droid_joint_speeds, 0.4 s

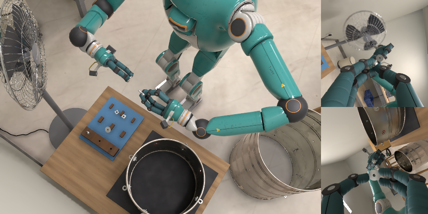R joints 65 23 -16 95 100 -72 159, 480 87 280, -16 97 -18, -38 -23 -89, 17, tips 0 -19 130, 12 16 131, -12 15 131. L joints 55 89 -54 113 24 41 -150, 471 161 259, 27 -96 7, -38 -4 93, 0, tips 0 6 144, 12 -7 146, -12 -1 145. Torso joints 420. Base. Camera 753 484 1253, -27 -24 -93, -73 68 4

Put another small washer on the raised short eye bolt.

[0.00, -0.15, -0.04, -0.15, -0.01, 0.07, -0.16, 0.98, 0.000, 0.000, 0.000, 0.000, 0.000, 0.000, 0.000, 0.000, 0.000, 0.00, 0.00, 0.00, 0.00, 0.00, 0.00, 0.00, 1.00, 0.000, 0.000, 0.000, 0.000, 0.000, 0.000, 0.000, 0.000, 0.000, 0.000, 0.000, 0.000, 0.000]
